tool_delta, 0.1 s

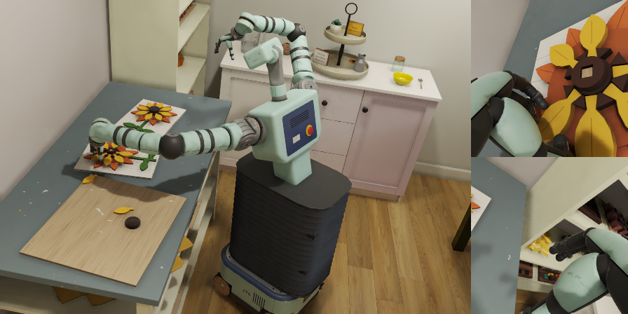R 36 874 2135, 0 100 0, -77 0 64, 81, tips 13 -10 103, 18 89 104, 3 90 105. L -440 1150 1621, 3 100 -4, 59 -5 -81, 23, tips 14 -15 91, 14 -63 92, 5 -37 59. Base. Camera 1173, 6 56 83, 100 -10 0

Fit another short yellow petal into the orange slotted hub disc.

Rt500500500 L500501489500500500503t499502500i500497500m500500503 B500500500
